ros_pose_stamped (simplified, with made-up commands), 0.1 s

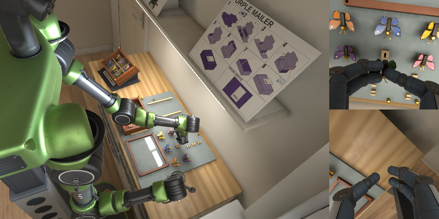R 413 -257 961, 1 0 -100, -70 -71 -1, 14, tips 0 -16 146, 12 15 147, -12 15 147. L 610 28 890, 1 -4 -100, -2 100 -4, 1, tips 0 9 128, 12 -10 130, -12 -10 130. Base. Camera 108 -543 1982, 36 56 -75, 90 -42 11
right_pose: {position: {x: 0.4129, y: -0.2572, z: 0.9613}, orientation: {x: -0.925, y: 0.379, z: -0.002, w: 0.003}}
right_gripper: {position: 0.0140}
right_thumb: {thumb_x: 0.0000, thumb_y: -0.0164, thumb_z: 0.1459}
right_index: {index_x: 0.0115, index_y: 0.0148, index_z: 0.1465}
right_middle: {middle_x: -0.0115, middle_y: 0.0146, middle_z: 0.1466}
left_pose: {position: {x: 0.6097, y: 0.0276, z: 0.8904}, orientation: {x: -0.009, y: 1.000, z: -0.021, w: 0.005}}
left_gripper: {position: 0.0014}
left_thumb: {thumb_x: 0.0000, thumb_y: 0.0087, thumb_z: 0.1278}
left_index: {index_x: 0.0115, index_y: -0.0098, index_z: 0.1299}
left_middle: {middle_x: -0.0115, middle_y: -0.0097, middle_z: 0.1301}
base: {forward: 0.0000, left: 0.0000, turn_left: 0.000}

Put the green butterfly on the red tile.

right_pose: {position: {x: 0.4127, y: -0.2574, z: 0.9650}, orientation: {x: -0.925, y: 0.379, z: -0.002, w: 0.003}}
right_gripper: {position: 0.0138}
right_thumb: {thumb_x: 0.0000, thumb_y: -0.0163, thumb_z: 0.1460}
right_index: {index_x: 0.0115, index_y: 0.0145, index_z: 0.1465}
right_middle: {middle_x: -0.0115, middle_y: 0.0140, middle_z: 0.1466}
left_pose: {position: {x: 0.6096, y: 0.0271, z: 0.8940}, orientation: {x: -0.009, y: 1.000, z: -0.021, w: 0.004}}
left_gripper: {position: 0.0004}
left_thumb: {thumb_x: 0.0000, thumb_y: 0.0071, thumb_z: 0.1269}
left_index: {index_x: 0.0115, index_y: -0.0084, index_z: 0.1291}
left_middle: {middle_x: -0.0115, middle_y: -0.0080, middle_z: 0.1295}
base: {forward: 0.0000, left: -0.0002, turn_left: 0.000}
